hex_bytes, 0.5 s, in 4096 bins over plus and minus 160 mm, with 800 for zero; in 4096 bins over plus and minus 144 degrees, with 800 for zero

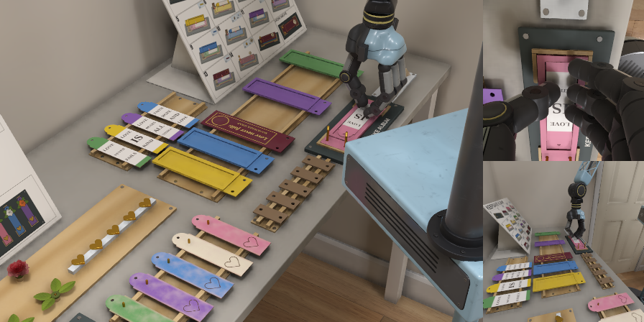R 262 814 1306, 0 100 -1, 83 -1 -56, 6, tips 0 -16 176, 30 13 178, 0 14 178, -30 13 178. Camera 853, 0 60 80, 100 1 0

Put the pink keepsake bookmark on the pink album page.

7DB7FA802800800800F49800800800800800800800800800800800800
